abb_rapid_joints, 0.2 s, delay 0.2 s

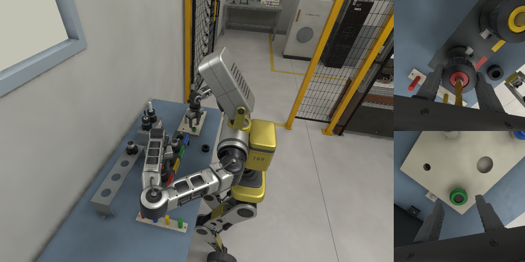R joints 104 85 -119 131 -99 78 -97, 303 -329 74, 0 0 -100, -60 -80 0, 51. L joints 94 45 -87 122 -84 94 -167, 359 145 173, 0 0 -100, -90 -44 0, 49. Torso joints 390. Base. Camera 84 749 980, 14 -74 -66, -98 -21 3
T_ROB_R: MoveAbsJ [104.2,85.4,-118.8,130.6,-99.0,77.9,-97.2], vmax, fine, tool0;
T_ROB_R: g_MoveTo 51.0;
T_ROB_L: MoveAbsJ [94.4,45.2,-87.1,121.6,-84.2,93.6,-167.0], vmax, fine, tool0;
T_ROB_L: g_MoveTo 49.5;
Set_torso [390.0];
Set_base [0.0,0.0,0.0];

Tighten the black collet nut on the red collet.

T_ROB_L: MoveAbsJ [94.4,45.2,-87.1,121.5,-84.2,93.6,-166.1], vmax, fine, tool0;
T_ROB_L: g_MoveTo 64.5;
Set_base [-0.1,-0.1,0.0];
